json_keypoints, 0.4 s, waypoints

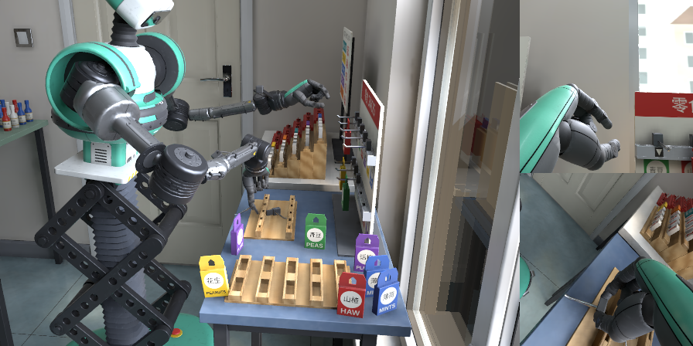R 358 64 39, 3 0 -100, -17 98 0, 6, tips 15 32 123, 16 62 125, 7 44 68, -9 40 60, -21 39 54. L 559 306 296, 79 -54 -30, -53 -34 -78, 8, tips 15 -30 124, 16 -62 125, 6 -43 74, -10 -40 66, -21 -39 60. Base. Camera 528 -1213 583, -11 94 -33, 99 11 0
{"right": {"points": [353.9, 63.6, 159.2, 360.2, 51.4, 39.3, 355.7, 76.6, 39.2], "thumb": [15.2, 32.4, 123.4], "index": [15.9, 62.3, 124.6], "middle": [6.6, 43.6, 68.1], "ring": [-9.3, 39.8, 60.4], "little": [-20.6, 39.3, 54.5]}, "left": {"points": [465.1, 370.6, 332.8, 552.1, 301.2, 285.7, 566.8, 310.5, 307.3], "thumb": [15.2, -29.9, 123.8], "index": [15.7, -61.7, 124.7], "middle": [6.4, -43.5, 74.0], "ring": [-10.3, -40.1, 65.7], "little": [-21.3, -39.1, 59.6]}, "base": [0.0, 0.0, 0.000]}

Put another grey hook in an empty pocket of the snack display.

{"right": {"points": [353.8, 63.7, 159.5, 359.7, 54.3, 39.6, 356.2, 74.0, 39.6], "thumb": [16.2, 43.7, 119.8], "index": [17.4, 51.2, 121.2], "middle": [6.7, 43.6, 63.7], "ring": [-9.5, 40.7, 56.9], "little": [-21.0, 40.3, 51.5]}, "left": {"points": [462.4, 364.8, 333.1, 547.0, 292.7, 286.0, 561.5, 301.4, 306.0], "thumb": [14.8, -30.5, 124.4], "index": [15.4, -63.7, 125.3], "middle": [6.4, -43.5, 74.6], "ring": [-10.0, -40.6, 66.6], "little": [-21.3, -39.1, 59.3]}, "base": [0.0, 0.1, 0.000]}
